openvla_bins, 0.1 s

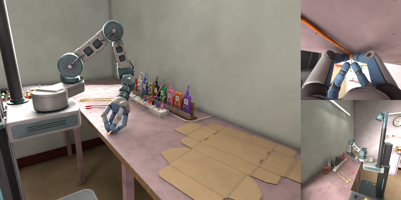R -179 129 900, -25 83 -50, 54 -31 -78, 15, tips 0 -19 157, 18 0 157, 0 16 156, -16 0 156. Base. Camera 416, 1 -95 -30

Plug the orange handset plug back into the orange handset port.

128 129 124 128 115 124 21 128 128 128 128 128 128 128 128 128 128 128 128 128 128 128
